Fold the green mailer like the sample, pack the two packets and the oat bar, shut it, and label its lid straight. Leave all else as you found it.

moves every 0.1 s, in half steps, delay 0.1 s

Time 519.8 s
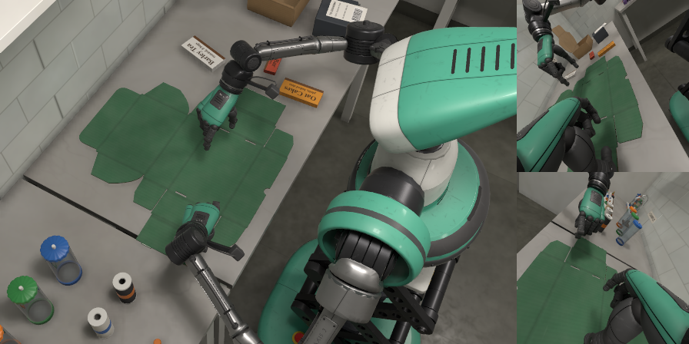C559 R494803455500600499437500423052t515501624i515592625m506543574r490540566l479539560e584769507 L492817395503599511475511404024t516481606i516425608m506457574r490460566l478461560e533781302

R495564480502462499500 L518578505503518501500
R496582487505476497500 L510556502500508500500
R497594493507490497500e490520478 L504522500
R501578497
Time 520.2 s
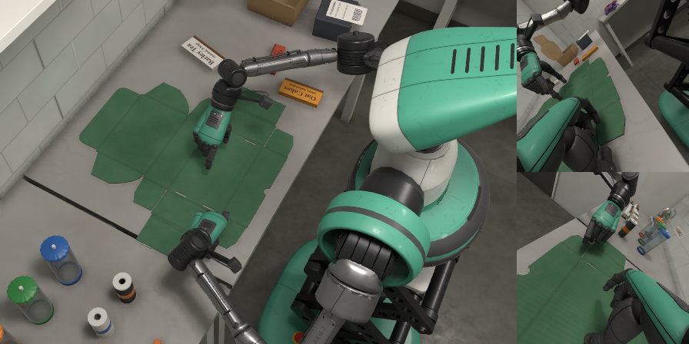C559 R493820451502600503455503411052t515501624i515592625m506543574r490540566l479539560e579774501 L496829396504599511464512407024t516481606i516425608m506457574r490460566l478461560e534785305

R500546500
R500528500
R500522500 L500500500
R502516499 L500508500
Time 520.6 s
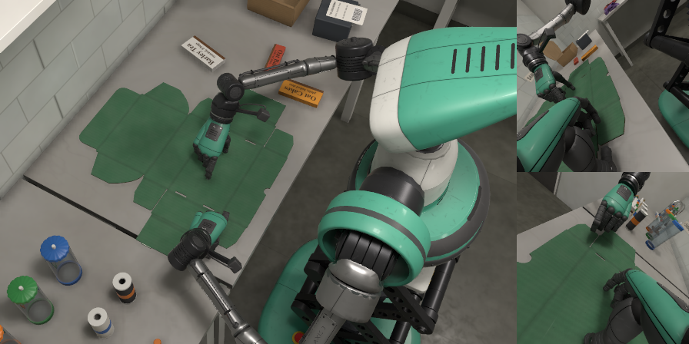C559 R493827451501600503455503411051t515501624i515591625m506543574r490540566l479539560e579776500 L496829396504599511464512407024t516481606i516425608m506457574r490460566l478461560e534785305

L498516501
L498522501
R501514502 L498520501
Ri501502500 L498514501
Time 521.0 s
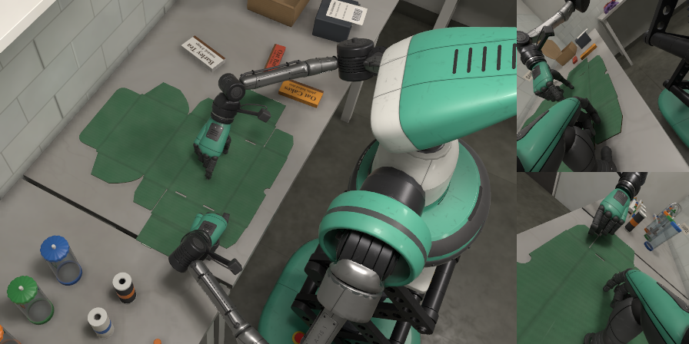C559 R493827451500600502454501411051t515501624i515591625m506543574r490540566l479539560e580776500 L496832396504599511464512407024t516481606i516425608m506457574r490460566l478461560e534785306

Ri500502500
Ri500503500 Lt501500500
hold
L498502501502500499500
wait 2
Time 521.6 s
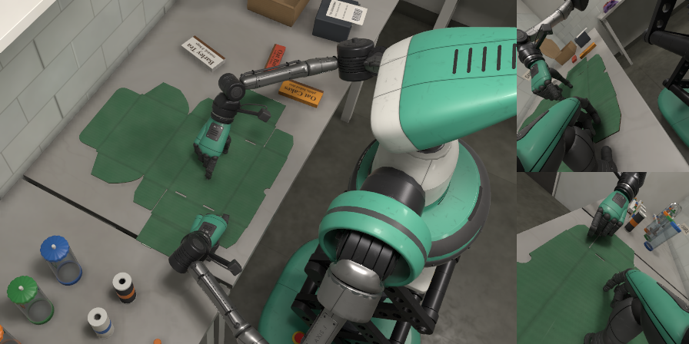C559 R493827451500600501455501411051t515501624i515591625m506543574r490540566l479539560e580777500 L496833396504599511464512407024t517481606i516425608m506457574r490460566l478461560e535786306

L503504507
Ri501504500 L509504514t500501501
L511504517
L511506517
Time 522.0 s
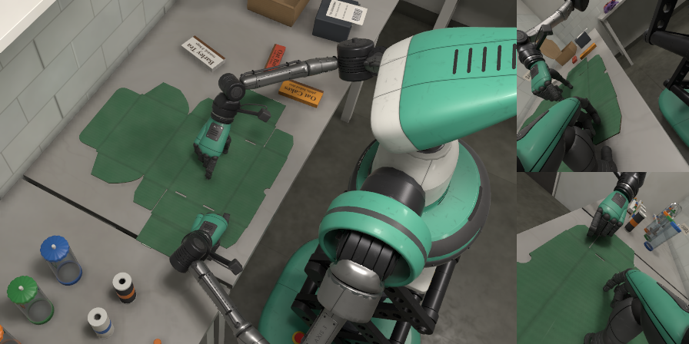C559 R493827451500600501455501411051t515501624i515591625m506543574r490540566l479539560e580777500 L497833397504599511464512407024t516481606i516425608m506457574r490460566l478461560e535786306

Ri500504500 L511506519
L511508519t501500501
hold
Ri500505500 L504508509
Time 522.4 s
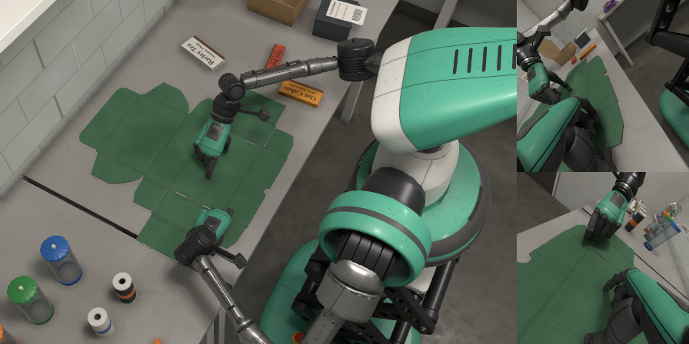C559 R493827451500600502454501411051t515501624i515591626m506543574r490540566l479539560e580776500 L498833400503599511464511407026t516482607i516425608m506457574r490460566l478461560e534787308

Lt501498500
hold
Ri501506499 Lt501497500
Ri501507498 L505504506t502496500
